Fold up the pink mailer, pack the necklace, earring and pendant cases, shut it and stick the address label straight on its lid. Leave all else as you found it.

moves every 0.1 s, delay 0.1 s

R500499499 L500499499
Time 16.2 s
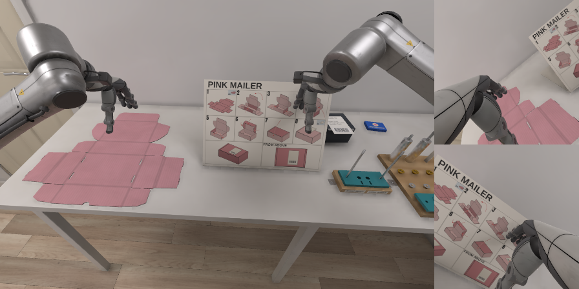C542 R566586376500600500514500599104t509490633i525612635m507613635r489613631e629558299 L437582372500600500486500401104t509510633i525388635m507387635r489387631e369574301

R501497499 L500497499
R501490499e499492501 L501490499e502492502
R501482498e499483501 L501481498e502483501
R500476498e499478501 L500475498e501477501
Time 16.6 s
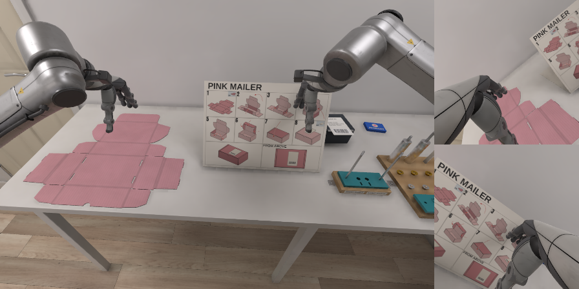C542 R566586376500600500514500599104t509490633i525612635m507613635r489613631e629559298 L437582372500600500486500401104t509510633i525388635m507387635r489387631e369576301

R500473498e499477502 L500473498e501476503
R500475499e498479502 L501476499e502479504
R501479499e499481501 L501479499e502482503
R501481499e499483501 L500480499e502483502
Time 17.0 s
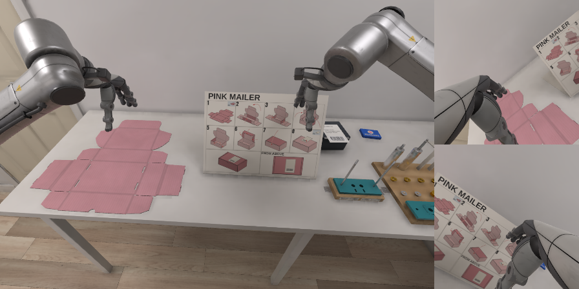C542 R566584376500600500514500599104t509490633i525612635m507613635r489613631e629558299 L437581372500600500486500401104t509510633i525388635m507387635r489387631e369574301

R501483499e499484501 L500482499e501484501
R500489498e499487500 L501488498e501487499
hold
hold
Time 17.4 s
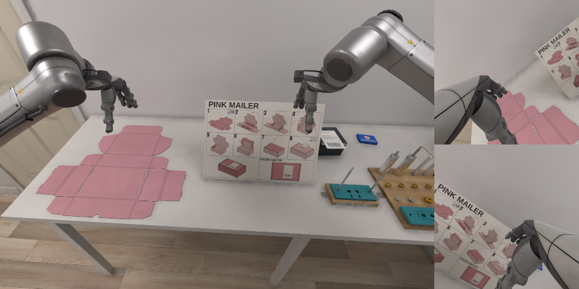C542 R566586376500600500514500599104t509490633i525612635m507613635r489613631e629559299 L437582372500600500486500401104t509510633i525388635m507387635r489387631e369575301

hold
hold
hold
B500502500
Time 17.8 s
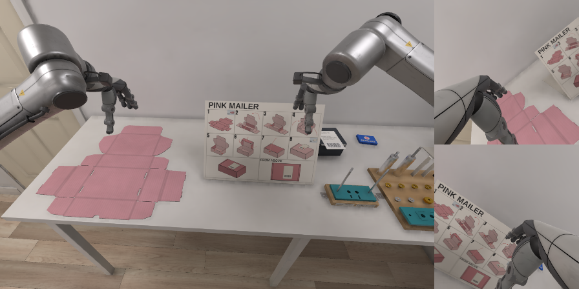C542 R566587376500600499514501599104t509490633i525612635m507613635r489613631e629558298 L437583372500600500486500401104t509510633i525388635m507387635r489387631e369575300

B499507501
B498516501
L497500499 B497525502
B496533503
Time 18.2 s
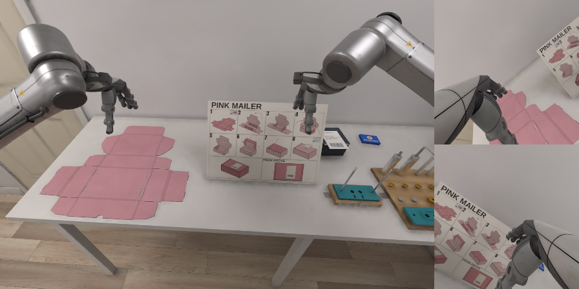C542 R566587376499600500514500599104t509490633i525612635m507613635r489613631e629558299 L436582372500600500486500401104t509510633i525388635m507387635r489387631e369574301

B495541504
B495548504
B494554504
B493559505
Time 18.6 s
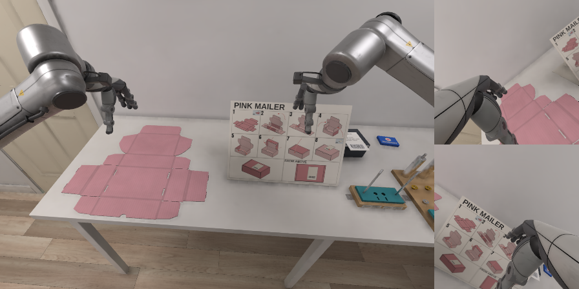C542 R566587376500600500514500599104t509490633i525612635m507613635r489613631e632558298 L436583372500600500486500401104t509510633i525388635m507387635r489387631e372574301

B492562506
B492565506
B492567506
B492567506
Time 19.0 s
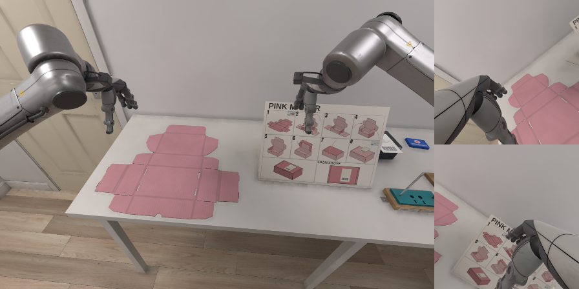C542 R566587376500600500514500599104t509490633i525612635m507613635r489613631e629558299 L436583372500600500486500401104t509510633i525388635m507387635r489387631e369574301

B492566506
R501499499 B493564506
B493561505
B494556505
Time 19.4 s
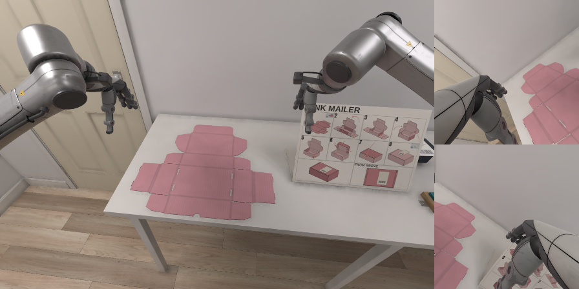C542 R566586376500600500514500599104t509490633i525612635m507613635r489613631e633558298 L437583372500600500486500401104t509510633i525388635m507387635r489387631e373575301

B494551505
B495545504
B495537503
B496529503
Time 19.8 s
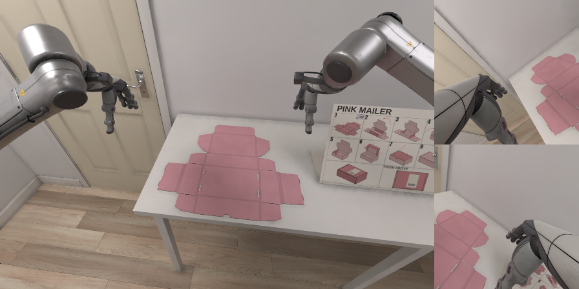C542 R567586376500600500514500599104t509490633i525612635m507613635r489613631e632558298 L437583372500600500486500401104t509510633i525388635m507387635r489387631e373574301

B498521502
B499513501
hold
hold
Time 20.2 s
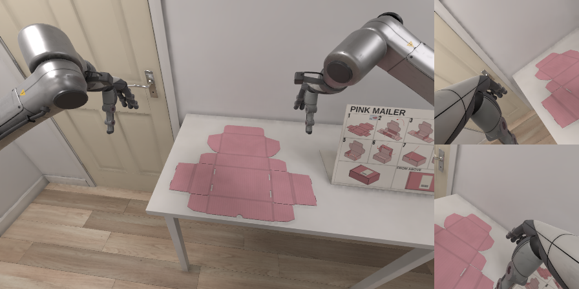C542 R567587376500600500514500599104t509490633i525612635m507613635r489613631e631558298 L437583372500600500486500401104t509510633i525388635m507387635r489387631e371574301

hold
hold
hold
hold
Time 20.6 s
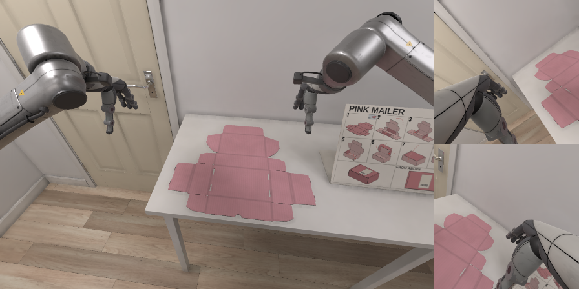C542 R566587376500600500514500599104t509490633i525612635m507613635r489613631e629558299 L436583372500600500486500401104t509510633i525388635m507387635r489387631e369575301

hold
hold
hold
hold
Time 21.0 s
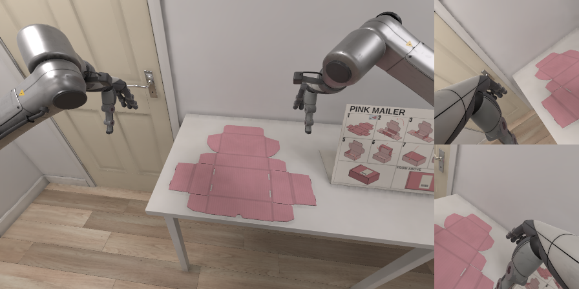C542 R566587376500600500514500599104t509490633i525612635m507613635r489613631e629558299 L436583372500600500486500401104t509510633i525388635m507387635r489387631e369575301

Li498500500m499510500r500504501
Li495500500m498537491r499525499
Li493500500m499559467r499561478
Li494500500m501551450r500563450
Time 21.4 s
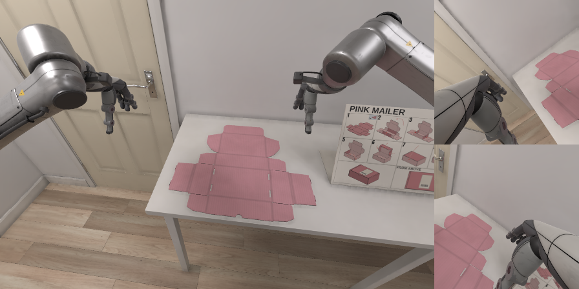C542 R566587376500600500514500599104t509490633i525612635m507613635r489613631e629558299 L437583372500600500486500401093t509510633i521388635m505413631r488404632e369574301

Li496500500r502540444
Lr502510462
Lm501502492r501500486
Lm500501495r500500496
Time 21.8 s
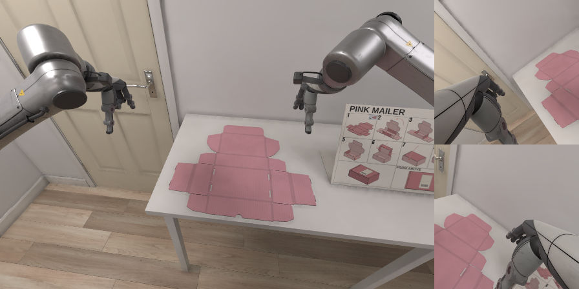C542 R566587376500600500514500599104t509490633i525612635m507613635r489613631e629558299 L437583372500600500486500401073t509510633i516389635m506452585r489457574e369575301

hold
Ri498500500m499490500r500496501 Lr500500499
Ri495500500m498463491r499475498
Ri493500500m499441467r499439478
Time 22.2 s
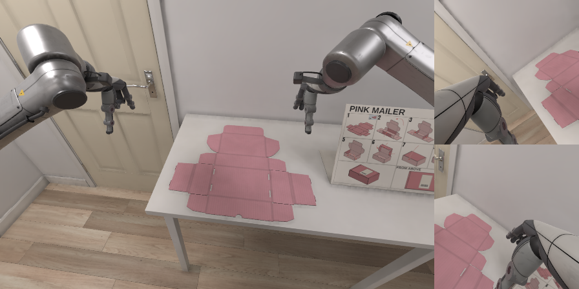C542 R566587376500600500514500599103t509490633i524612635m506607635r489611632e629558299 L437583372500600500486500401072t509510633i516390635m506453580r489457572e369574301

Ri494500499m501449450r500437450
Rr502461445
Rr502490462
Rm501498492r501500486
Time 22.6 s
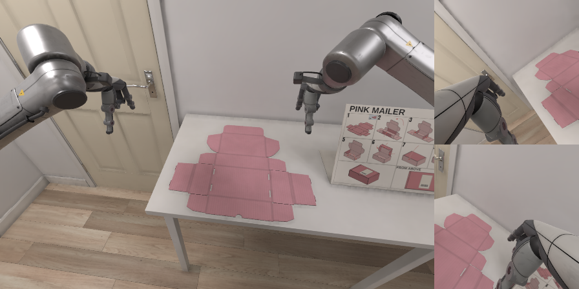C542 R566587376500600500514500599072t509490633i517608636m506548586r489543580e629558299 L437583372500600500486500401072t509510633i516390635m506453580r489457571e369574301

Rm500499495r500500496
R500500498
R497505496499500504500
R490515491497501511500e505511494
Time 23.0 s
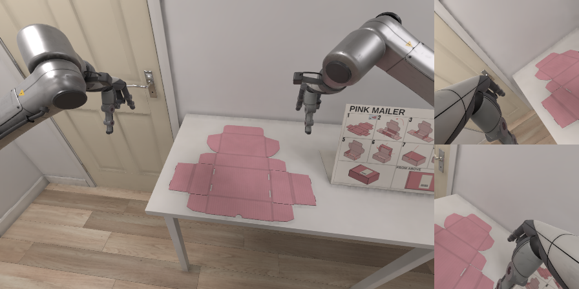C542 R565588376498600499514501599071t509490633i517608636m506547580r489544572e629559298 L437583372500600500486500401072t509510633i516390635m506453580r489457571e369575301

R482527484495503521500e509517488
R475535477491506531500e513527481
R469536469487511540500e515535474
R468531464482516548500e517538467
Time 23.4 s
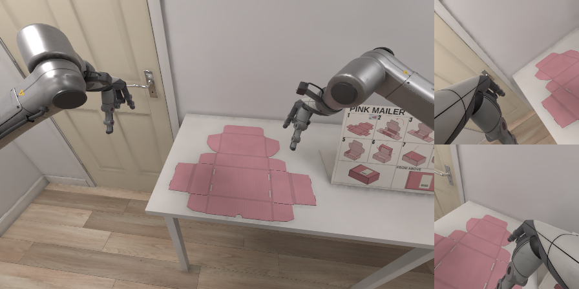C542 R555599368463592491518517597071t509490633i517608636m506547580r489544572e633565293 L437583372500600500486500401072t509510633i516390635m506453580r489457571e369574301

R472522464477522553500e518539460
R481512469472528556500e517538455
R494504478469533555500e516534452
R509503488467535552500e513530452
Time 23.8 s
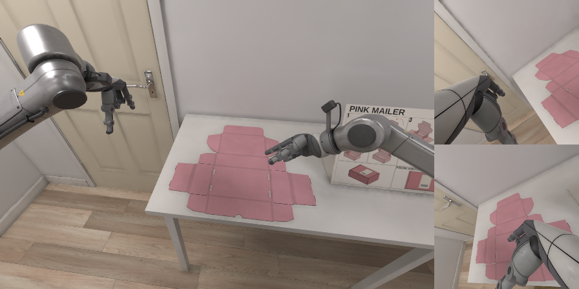C542 R541605354403525498516570569071t509490633i517608636m506547580r489543572e642584271 L436583372500600500486500401072t509510633i516390635m506453580r489457571e369575301

R521505496467535547500e510525455
R529509501470533540500e508520459
R531512502475528532500e505515466
R526512501482521524500e503511475
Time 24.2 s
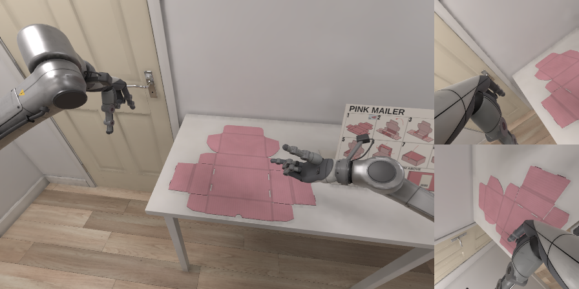C542 R553607356414476545488595529071t509490633i517608636m506547580r489543572e646592254 L436583372500600500486500401072t509510633i516390635m506453580r489457571e369575301

R516508500490513514500e501507486
R507503500496506506500e499504495
R502500500e499502500
R500500499500500500500e499502501
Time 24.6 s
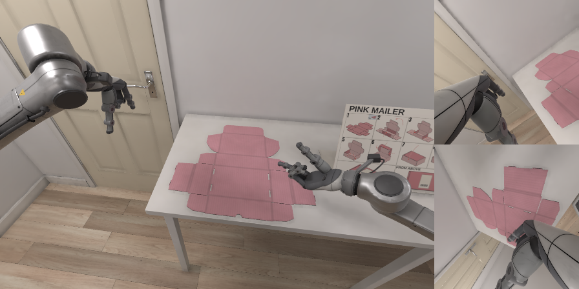C542 R558609357424470558479595522071t509490633i517608636m506547580r489543572e647593250 L436583372500600500486500401072t509510633i516390635m506453580r489457571e369575301

Re499501502
hold
hold
R500498498
hold
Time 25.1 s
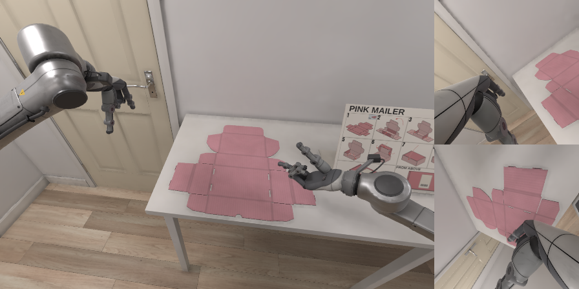C542 R558609357424470557479595522071t509490633i517608636m506547580r489543572e647593250 L437583372500600500486500401072t509510633i516390635m506453580r489457571e369575301

hold
hold
R499497500499501502500
R497493502497504508500
R495487506493509517500
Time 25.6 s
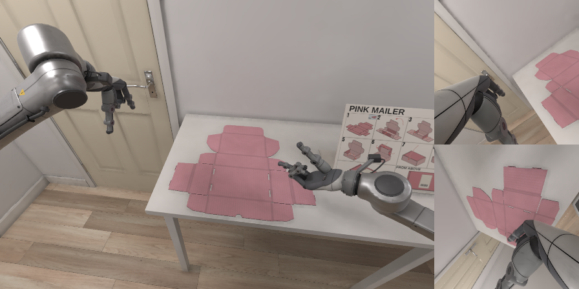C542 R558608357424470558478595521071t509490633i517608636m506547580r489543572e647593250 L436583372500600500486500401072t509510633i516390635m506453580r489457571e369575301

R494482510488514526500
R495480512483517535500
R499483513478520543500
R503490513473523550500
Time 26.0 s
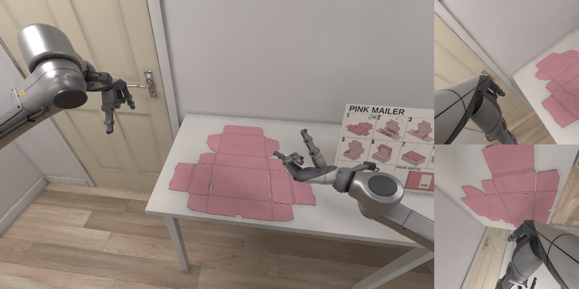C542 R557601362452458577447584513071t509490633i517608636m506547580r489543572e644598251 L436583372500600500486500401072t509510633i516390635m506453580r489457571e369574301

R505500511469524556500
R505513506464525561500e474535501
R501526498461525563500e474532501
R494537489459525562500e471532500
